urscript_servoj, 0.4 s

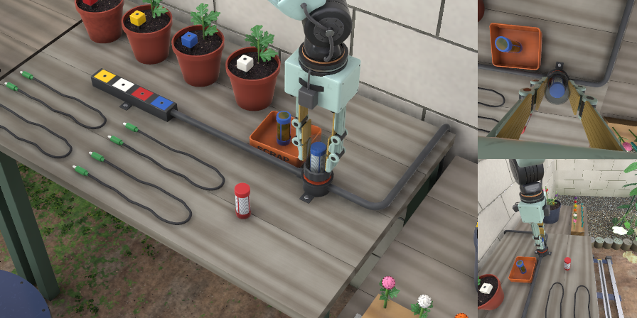R joints -39 53 85 0 42 128, 725 562 102, 0 0 -100, 100 2 0, 50. Torso joints 162. Camera 1289 -447 1254, -43 56 -71, 82 57 -4
servoj([-0.6801, 0.9323, 1.4820, -0.0026, 0.7299, 2.2370])
rq_move(183)
set_torso([0.162])

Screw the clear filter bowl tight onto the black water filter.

servoj([-0.6811, 0.9355, 1.4845, -0.0028, 0.7250, 2.2250])
rq_move(158)
